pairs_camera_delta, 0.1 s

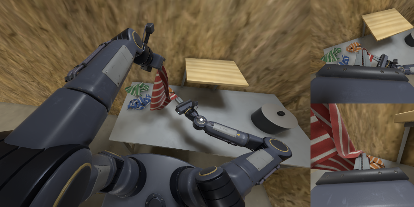R 138 -43 702, -50 -68 54, 87 -39 31, 2. L 19 -183 490, 44 -10 89, 82 45 -35, 2. Base. Head 8 52. Camera 728, 0 -62 -79

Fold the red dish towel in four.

R: position x=+7 y=-2 z=-17 rotation rx=-1.1 ry=-3.9 rz=-7.1 grip=-2 | L: position x=-7 y=+9 z=-5 rotation rx=-0.1 ry=+3.3 rz=+3.9 grip=-2 | base forward=+0 left=+0 turn_left=+0.0 | head pan=-0.2 tilt=+0.0
